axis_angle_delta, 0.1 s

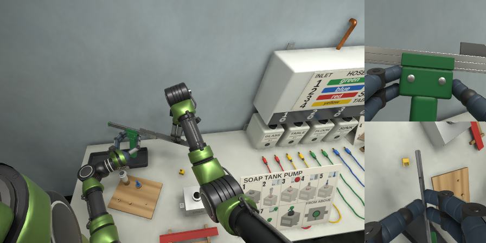R 560 153 1077, -31 4 -95, -95 9 31, 0, tips 0 -8 144, 12 5 146, -12 6 146. L 553 381 1026, 99 -8 9, -8 -100 0, 53, tips 0 36 145, 12 -34 146, -12 -34 146. Base. Camera 111 22 1689, 66 16 -73, 24 -97 0

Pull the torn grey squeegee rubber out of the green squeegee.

right position: -0.3 -3.6 0.0; rotation: -0.59 0.66 0.47 0.3; thumb: 0.0 1.7 -0.9; index: 0.0 -1.7 -0.8; middle: 0.0 -1.3 -0.7
left position: 0.3 3.0 0.1; rotation: -0.49 0.46 -0.74 0.1; gripper: 3.8; thumb: 0.0 -3.5 -1.1; index: 0.0 2.8 -0.9; middle: 0.0 2.9 -0.9
base: 0.0 0.0 0.0
